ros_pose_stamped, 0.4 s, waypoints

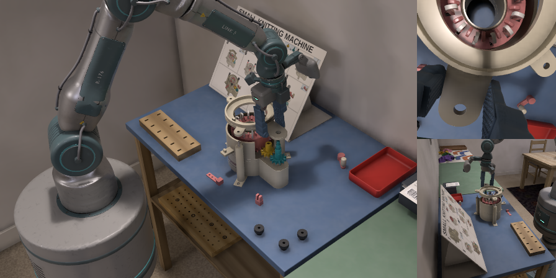R 536 -184 189, 12 0 -99, 99 -2 12, 46. Base. Camera -309 -1098 1160, 43 64 -63, 79 -61 -8
pose: {position: {x: 0.5361, y: -0.1839, z: 0.1892}, orientation: {x: 0.714, y: 0.698, z: 0.042, w: 0.044}}
gripper: {position: 0.0465}
base: {forward: 0.0000, left: 0.0000, turn_left: 0.000}

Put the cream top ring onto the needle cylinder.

pose: {position: {x: 0.5356, y: -0.1830, z: 0.1779}, orientation: {x: 0.714, y: 0.698, z: 0.043, w: 0.035}}
gripper: {position: 0.0369}
